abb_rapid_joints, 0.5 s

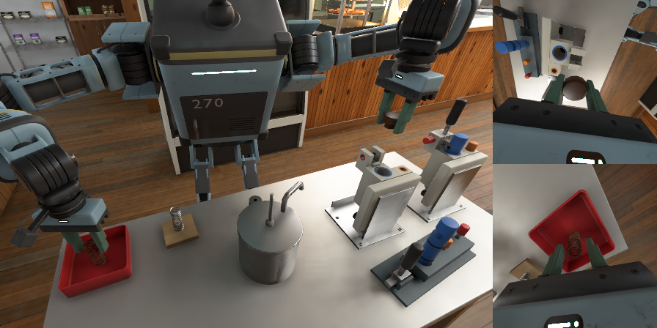R joints 109 63 -91 109 -96 83 -124, 475 -331 64, 1 0 -100, -16 -99 0, 42. L joints 154 70 -107 118 -70 100 149, 403 350 269, 0 0 -100, -98 -18 0, 40. Torso joints 401. Base. Camera 861 -51 538, -79 13 -60, 16 99 0
T_ROB_R: MoveAbsJ [109.3,62.7,-90.6,109.2,-96.2,83.5,-124.1], vmax, fine, tool0;
T_ROB_R: g_MoveTo 41.8;
T_ROB_L: MoveAbsJ [154.4,70.2,-106.5,118.4,-70.3,100.4,148.7], vmax, fine, tool0;
T_ROB_L: g_MoveTo 39.9;
Set_torso [401.2];
Set_base [0.0,0.0,0.0];

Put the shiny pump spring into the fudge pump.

T_ROB_R: MoveAbsJ [116.1,60.7,-88.3,113.6,-90.1,90.5,-118.1], vmax, fine, tool0;
T_ROB_R: g_MoveTo 45.8;
T_ROB_L: g_MoveTo 30.2;
